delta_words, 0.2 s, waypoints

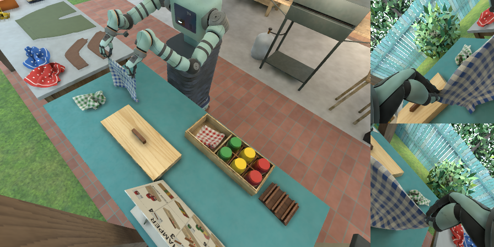R -402 650 886, -5 100 -5, -68 -7 -73, 0, tips 13 35 102, 17 47 104, 3 48 104. L -239 650 733, -5 100 -4, 68 7 73, 0, tips 12 -33 105, 17 -43 106, 4 -41 106. Base. Camera 1646, 6 83 55, 100 -7 0

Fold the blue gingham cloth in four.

R right 2 up 28 away 2 tipnear 1 tipleft 1 open 1t501504499i499496499m500498499 L right 2 up 29 away 2 tipnear 1 tipleft 1t502485495i500510496m500505498
